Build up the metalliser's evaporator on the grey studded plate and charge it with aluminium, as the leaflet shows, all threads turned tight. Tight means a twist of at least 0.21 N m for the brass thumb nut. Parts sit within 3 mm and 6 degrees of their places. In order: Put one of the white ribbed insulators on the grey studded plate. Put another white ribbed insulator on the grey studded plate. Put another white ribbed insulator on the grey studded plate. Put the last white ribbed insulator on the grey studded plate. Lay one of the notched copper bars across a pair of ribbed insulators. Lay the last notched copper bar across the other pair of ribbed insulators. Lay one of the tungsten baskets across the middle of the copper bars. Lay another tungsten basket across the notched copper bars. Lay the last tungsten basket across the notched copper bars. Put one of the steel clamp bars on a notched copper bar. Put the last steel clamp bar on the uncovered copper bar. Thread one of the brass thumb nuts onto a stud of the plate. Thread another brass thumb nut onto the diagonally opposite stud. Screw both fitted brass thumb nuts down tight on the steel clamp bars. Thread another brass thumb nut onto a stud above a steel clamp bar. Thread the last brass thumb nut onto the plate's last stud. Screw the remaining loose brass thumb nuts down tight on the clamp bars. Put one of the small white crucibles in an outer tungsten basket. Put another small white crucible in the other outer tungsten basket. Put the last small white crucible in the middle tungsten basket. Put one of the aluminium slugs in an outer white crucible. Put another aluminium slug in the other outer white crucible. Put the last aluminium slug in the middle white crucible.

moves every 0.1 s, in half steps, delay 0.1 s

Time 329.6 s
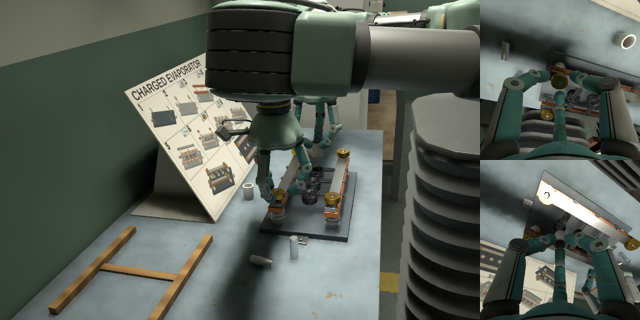C523 R535581456500600500467500406017t500484645i515509645m486508646e560534520 L511589422500600500451500587037t500526646i523487647m477486647e504515354

R501514498
hold
R502498501500500500500
R503498499
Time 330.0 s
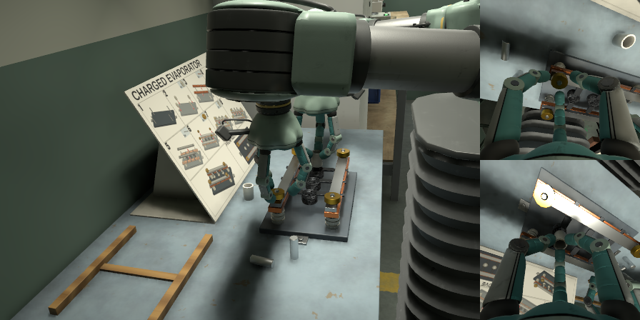C523 R535585456500600500467500406017t500484645i515509645m486508646e561537520 L511588422500600500451500587037t500526646i523487647m477486647e504515354

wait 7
R502496501
hold
hold
R502498501
R502500501
R502502501501500498500
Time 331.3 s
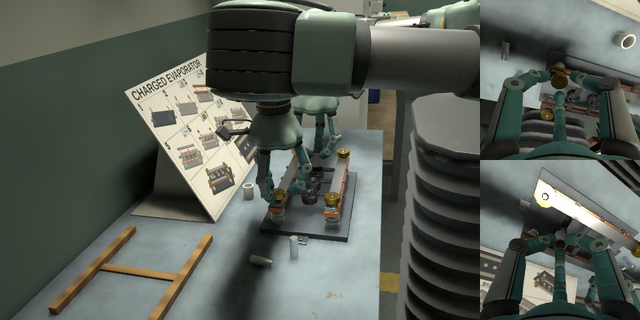C523 R535585457500600500467500406017t500484645i515509645m486508646e561537520 L511588422500600500451500587037t500526646i523487647m477486647e504515354

R502504501
R502506501
R501508498
R501510498
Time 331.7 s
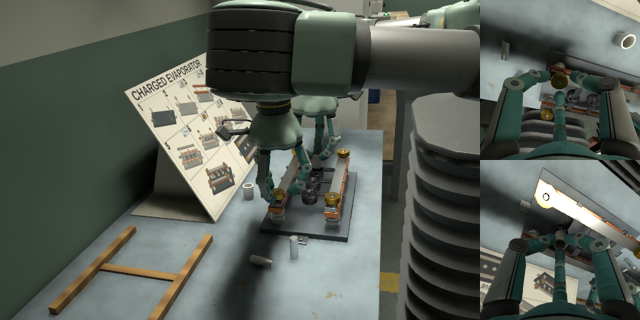C523 R535586457501600501467501406017t500484645i515509645m486508646e561537520 L511588422500600500451500587037t500526646i523487647m477486647e504515354

R503510499
R503510499
R503508499
R503508499t500513494i484490491m516491491
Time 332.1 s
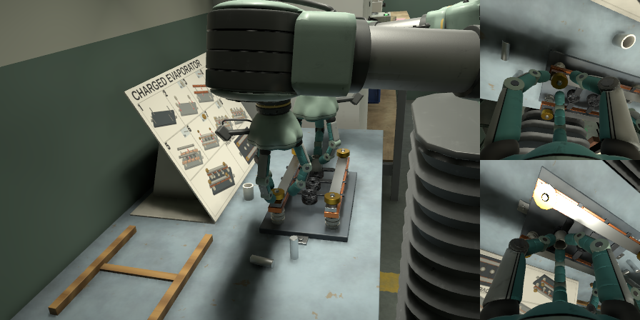C523 R535588457501600501467501406017t500484645i515509645m486508646e561539520 L511588422500600500451500587037t500526646i523487647m477486647e504515354

R503510499t500510495i487492493m513493493
R503510499
R503510499
R501506498
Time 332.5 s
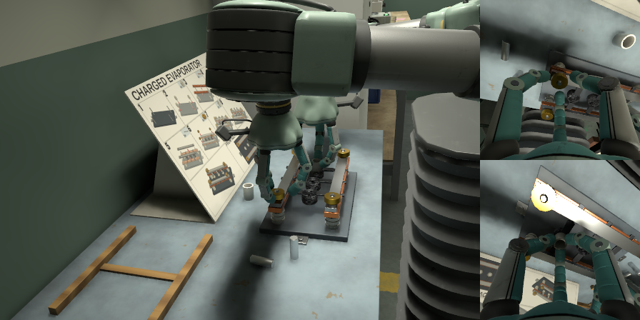C523 R535591457501600501467501406017t500484645i515509645m486508646e561540520 L511588422500600500451500587037t500526646i523487647m477486647e504515354

hold
hold
R503498499
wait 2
Rt500506498i493496497m507496497 L501472503t500498500i497502499m503502499
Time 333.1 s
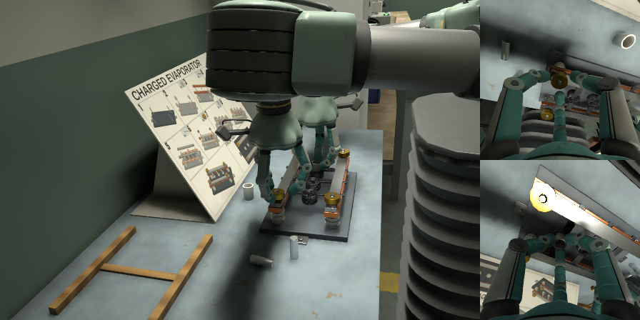C523 R535591457501600501467501406017t500484646i515508645m486508646e562541520 L511588422500600500451500587037t500526646i523487647m477486647e504515354

R503496499t500499500i499500500m501500500 L496446514500496500500t500495498i492504497m508505497
R503494499t500498500i501501500m499501500 L480436546500490500500t500499500i497502499m503502499
R503490499t500497500i502501500m498501500 L464450581500484500500i502499501m498499501
R503476499t500497500i503502500m497502500 L452472609500480500500
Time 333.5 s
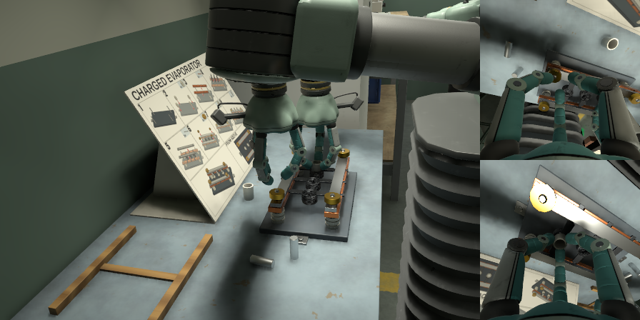C523 R535591457501600501467501406022t500481646i517510646m484509646e562540520 L508580429501600500447500585029t500524646i519489645m481489646e505510360

R500460500t500495500i505503500m494503500 L449490618502478501500
R500440500 L453518607501480503500
R502424501t500496500m496502500 L463542587501482503500
R499410513502500501500 L477560554
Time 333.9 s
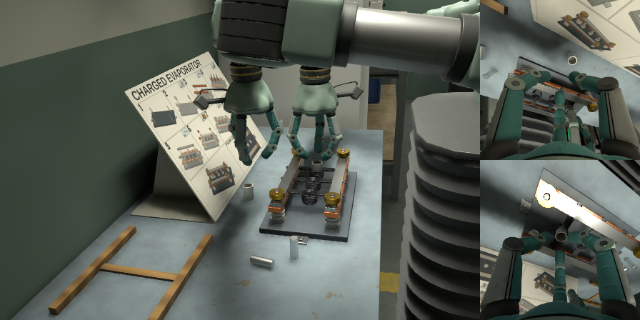C523 R535582457501600501467501406033t500476646i521512646m479512646e561534520 L499582449501600500437501577034t500525646i522487647m478487647e508512379

R491404532501500503500 L489564526
R479424564502500504500 L497554505
R468452593 L500540500
R463480613502500504500 L501520498
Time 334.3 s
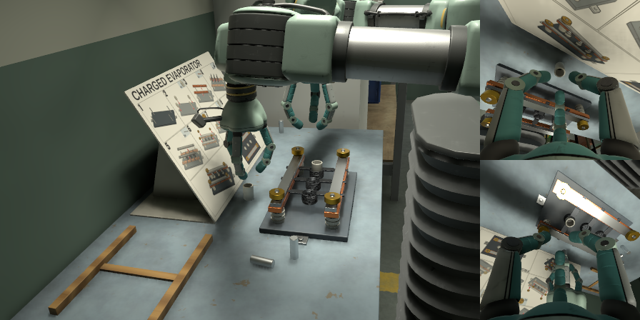C523 R532569464499600501467501406034t500475646i522512646m478512646e563525523 L498591452500600500435500576034t500525646i522487647m478487647e508518383

R462492619502500504500
R462498619504500505500
R460498618504500505500
R460498618
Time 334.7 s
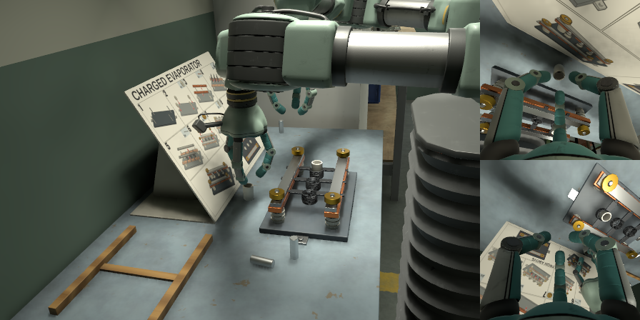C523 R525568486497600502467501406034t500475646i522512646m478512646e574521533 L498593452500600500435500576034t500525646i522487647m478487647e508520383

R460496618502500504500
R461496617504500505500
R461496617
R460498618504500505500
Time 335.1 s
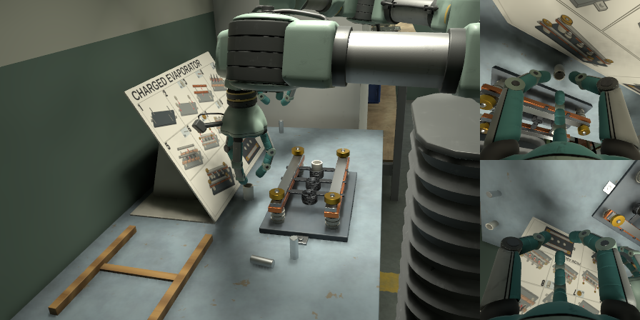C523 R518568507495600504467502406034t500475646i522512646m478512646e582520537 L498593452500600500435500576034t500525646i522487647m478487647e508520383

R460498618504500505500
R460498618503500506500
R461496617
R463496618504502505500
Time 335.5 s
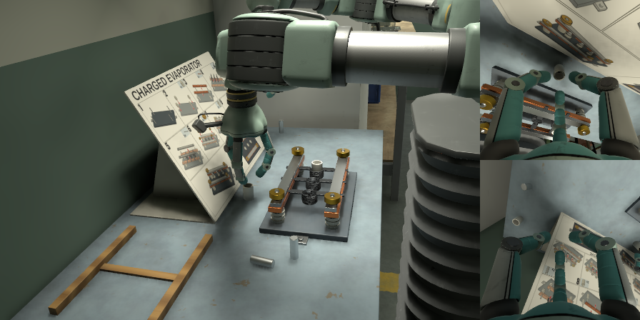C523 R510568529492600505467502406034t500475646i522512646m478512646e584519538 L498593452500600500435500576034t500525646i522487647m478487647e508520383

R461496617504500505500
R461500617506500506500
R460510611
R468538593504500505500
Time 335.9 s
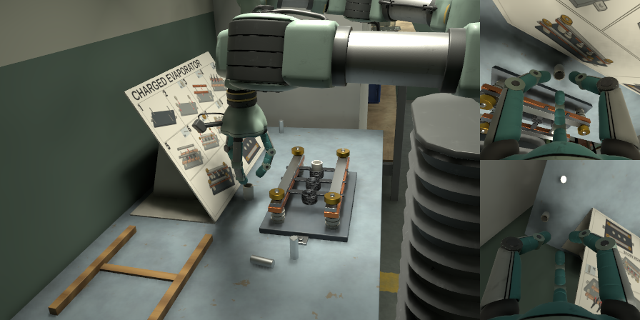C523 R503569551490599506467502406034t500475646i522512646m478512646e579518536 L498593452500600500435500576034t500525646i522487647m478487647e508520383

R477568567
R488590537
R496594514
R500582500
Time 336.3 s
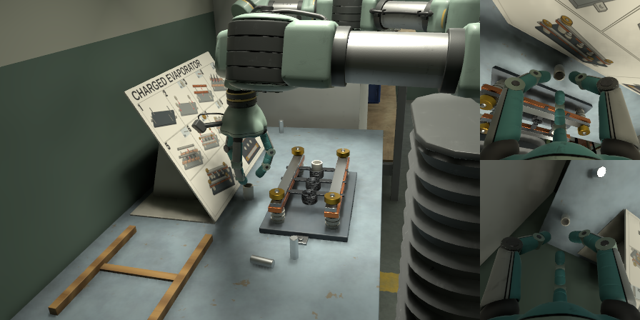C523 R499581563489599507467503406034t500475646i522512646m478512646e571523530 L497593452500600500435500576034t500525646i522487647m478487647e508520383

R503564495
R501542494
R504528493
hold
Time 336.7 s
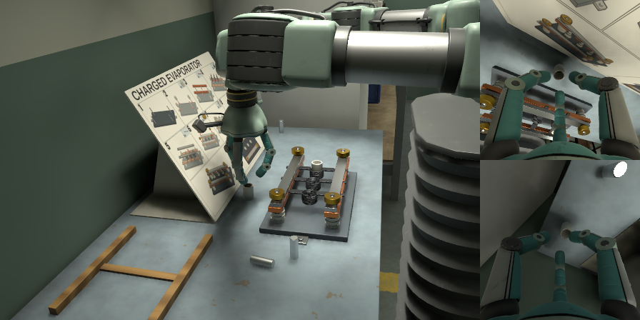C523 R498593563489599507467503406034t500475646i522512646m478512646e570531529 L498593452500600500435500576034t500525646i522487647m478487647e508520383

hold
hold
R503496495
hold
L502506497
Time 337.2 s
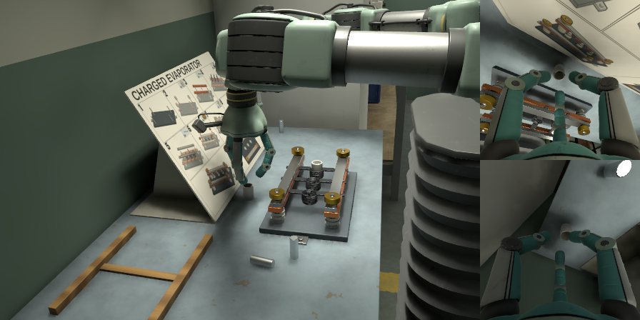C523 R498594563489599507467503406034t500475646i522512646m478512646e570532530 L498593452500600500435500576034t500525646i522487647m478487647e508520383

L500522496500498500500
L501532494
L501532494
L502522497
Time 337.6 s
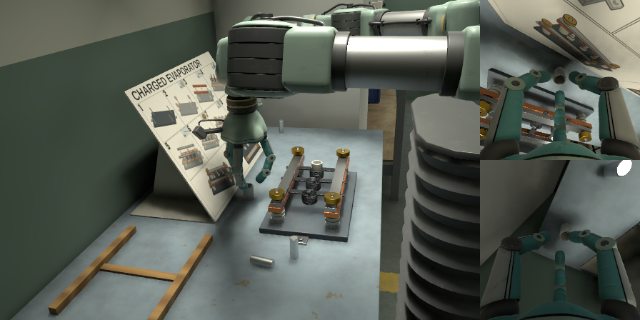C523 R498594563489599507467503406034t500475646i522512646m478512646e570532529 L497597452500600500434500575034t500525646i522487647m478487647e508522383

L502512497
hold
L502498497
hold
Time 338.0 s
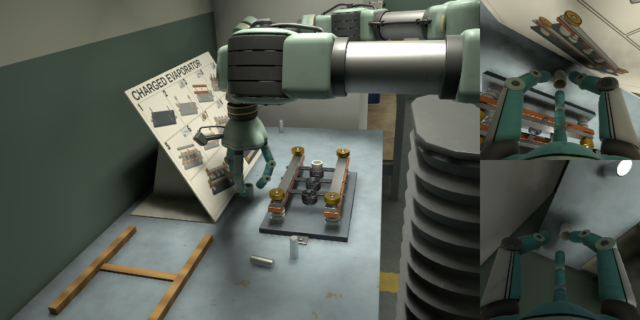C523 R498594563489599507467503406034t500475646i522512646m478512646e570532529 L497600452500600500434500575034t500525646i522487647m478487647e508525383

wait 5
Lt500496501i495503500m505503500
hold
Lt500495500m505503500
Lt500494500i495503500m505503500
L502498497t500494498i493504497m507504497
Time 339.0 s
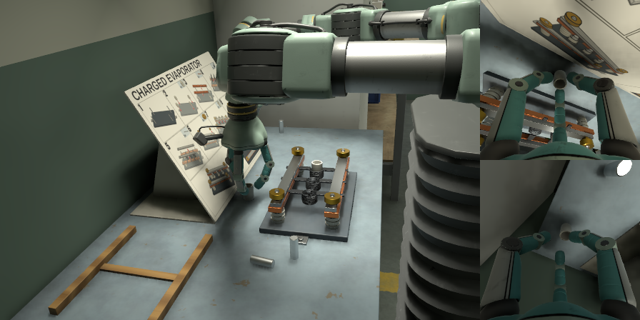C523 R498594563489599507467503406034t500475646i522512646m478512646e570532529 L497600452500600500434500575025t500521647i518490647m482490647e508524383

Lt500497500i497502500m502502500
Lt500496498i494503497m506504497
Lt500491496i489506494m512507494
Lt500489495i487508493m514509492
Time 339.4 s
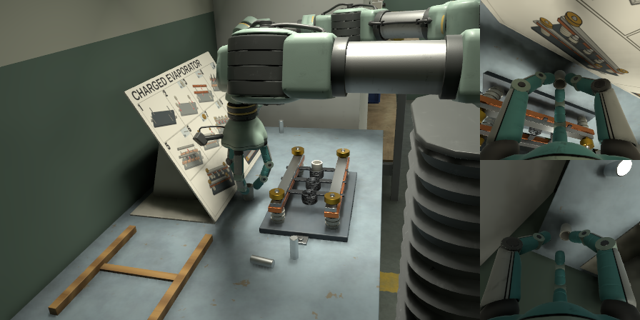C523 R498594563489599507467503406034t500475646i522512646m478512646e570532529 L497600452500600500434500575020t500518647i515491647m485491647e508524383

Lt500491495i489506494m512507493
Lt500491496i490506495
R505496496 L502496497t500492496m511507494
Lt500490495i488507494m513508493
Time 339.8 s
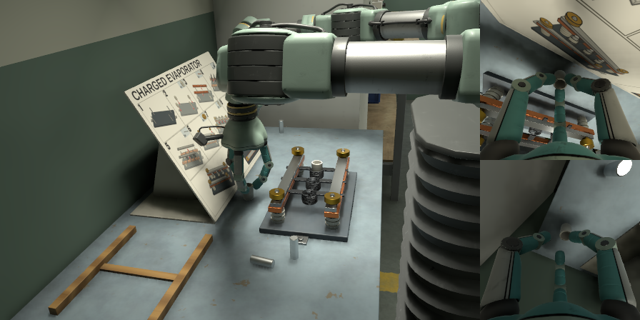C523 R498594563489599507467503406034t500475646i522512646m478512646e570532529 L497600452500600500434500575018t500517646i514492646m486491646e508525383

Lt500489495i487507493m514509492
L502484497
L502462497i486508493
L506434494
L514410488
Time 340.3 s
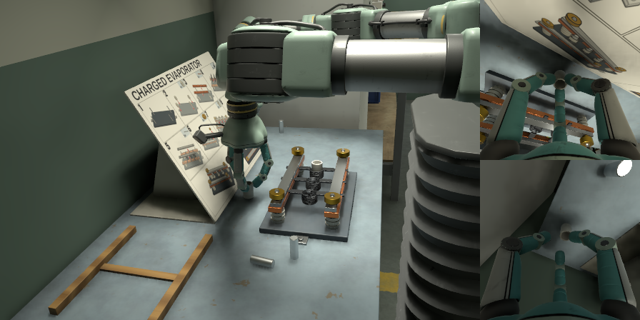C523 R498594563489599507467503406034t500475646i522512646m478512646e570532529 L497598452500600500434500575017t500517646i514492646m486491646e508523383

L535410472
L561428452
L581458437i488507493
L593480429
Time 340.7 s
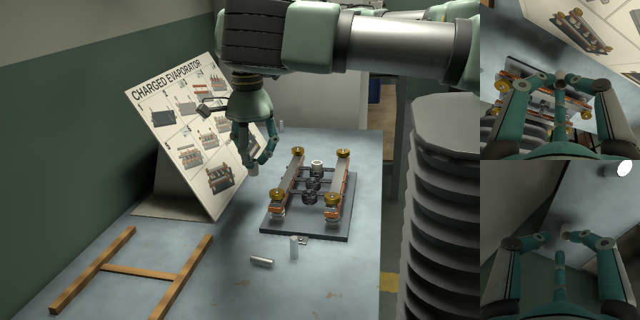C523 R498594563489599507467503406034t500475646i522512646m478512646e570532529 L502583448499600500434500575017t500517646i514492646m486491646e507513378

L592494431e490504446
L586500437499502497500
L574504446
L559508456
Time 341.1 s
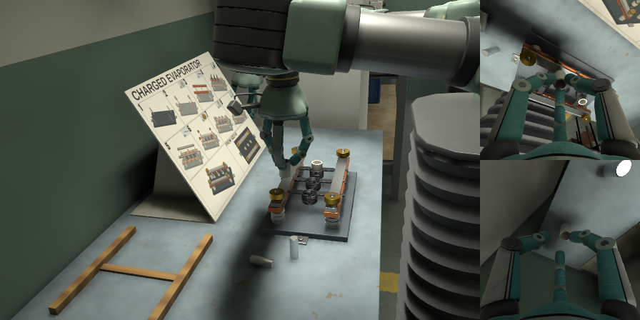C523 R498594563489599507467503406034t500475646i522512646m478512646e570532529 L518581436499600500435499576017t500517646i514492646m486491646e506512367

L542514469
L526518480
L512516491
hold
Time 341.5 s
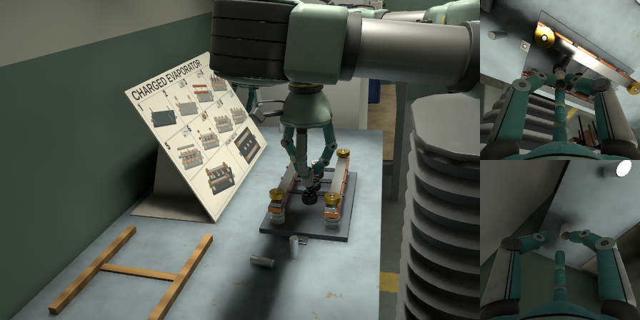C523 R498594563489599507467503406034t500475646i522512646m478512646e570532529 L526583430500600500435500576017t500517646i514492646m486491646e505513364

hold
hold
L502498497
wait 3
Lm513510492
hold
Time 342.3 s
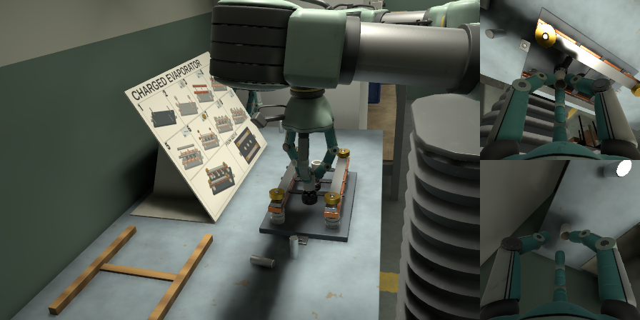C523 R498594563489599507467503406034t500475646i522512646m478512646e570532529 L527585430501600500435500576017t500517646i514492646m486491646e505514364

hold
L501498498502500501500
hold
L503502499503500502500
